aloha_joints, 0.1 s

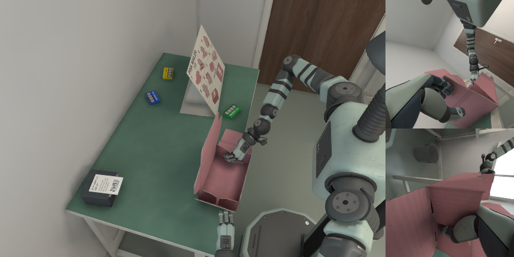R joints 75 58 60 126 -5 28 -166, 421 -108 806, 67 -1 -74, 1 100 -1, 0, tips 13 32 104, 19 43 105, 2 40 105, -11 38 101. L joints 53 77 75 102 -27 -55 -118, 367 201 875, 20 -80 -57, -14 56 -82, 40, tips 13 -13 105, 17 -66 106, 4 -65 106, -11 -66 102. Torso joints 723. Base. Camera 369 614 1830, 19 -62 -76, -96 -28 0
[0.922, 1.341, 1.312, 1.788, -0.473, -0.952, -2.061, 0.49, 0.013, -0.013, 0.105, 0.017, -0.066, 0.106, 0.004, -0.065, 0.106, -0.011, -0.066, 0.102, 1.305, 1.005, 1.039, 2.198, -0.085, 0.489, -2.894, 0.00, 0.013, 0.032, 0.104, 0.019, 0.043, 0.105, 0.002, 0.040, 0.105, -0.011, 0.038, 0.101, 0.723, 0.000, 0.000, 0.000]

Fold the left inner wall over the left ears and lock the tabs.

[1.061, 1.313, 1.366, 1.848, -0.152, -0.904, -2.146, 0.49, 0.013, -0.014, 0.105, 0.017, -0.066, 0.106, 0.004, -0.065, 0.106, -0.011, -0.066, 0.102, 1.291, 1.005, 1.035, 2.194, -0.108, 0.485, -2.918, 0.00, 0.014, 0.060, 0.091, 0.016, 0.028, 0.097, 0.005, 0.031, 0.099, -0.009, 0.033, 0.098, 0.723, 0.000, 0.000, 0.000]
